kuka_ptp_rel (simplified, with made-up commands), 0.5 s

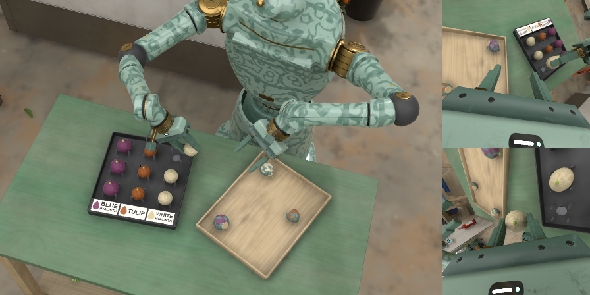R joints 92 35 -59 87 -108 106 4, 570 -98 139, -11 60 -79, 19 -77 -61, 43. L joints 139 43 -112 119 -109 52 46, 561 82 198, 51 -45 -73, -45 -86 22, 62. Torso joints 184. Base. Camera 1446 366 1739, -49 -20 -85, -43 90 3

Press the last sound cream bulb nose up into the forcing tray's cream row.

R: PTP_REL {A1 1.78, A2 9.43, A3 -8.94, A4 25.28, A5 -26.09, A6 -3.94, A7 14.01}
R: GRIP(33.1)
L: PTP_REL {A1 5.49, A2 -3.25, A3 -5.80, A4 -7.71, A5 5.60, A6 11.09, A7 -12.76}
